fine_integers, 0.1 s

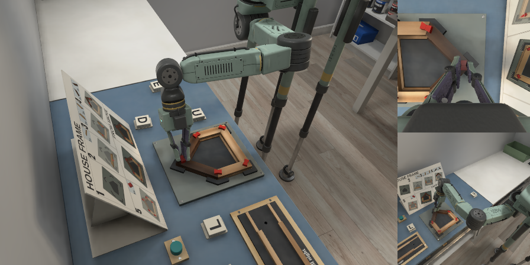R 673 376 57, 1 37 -93, 100 -3 0, 13. Base. Camera 895 918 755, -32 -62 -72, -91 42 4
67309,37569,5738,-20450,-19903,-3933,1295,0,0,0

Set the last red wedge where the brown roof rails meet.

67305,37570,5775,-20453,-19902,-3932,25,7,-3,-2
